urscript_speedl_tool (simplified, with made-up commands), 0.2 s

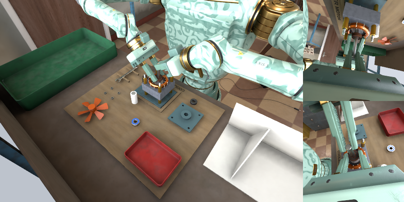R 8 441 498, 53 71 -47, -66 -1 -76, 31. L 18 387 490, -62 58 53, -65 -1 -76, 11. Base. Camera 1375, -2 76 65, 100 3 0

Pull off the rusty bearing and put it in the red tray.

right: speedl(in_tool([0.011, 0.000, -0.011, 0.00, 0.00, 0.00]), a=5)
right: rq_move(255)
left: speedl(in_tool([0.012, 0.000, 0.009, 0.00, 0.00, 0.00]), a=5)
left: rq_move(254)
set_base([0.000, 0.000, 0.00])
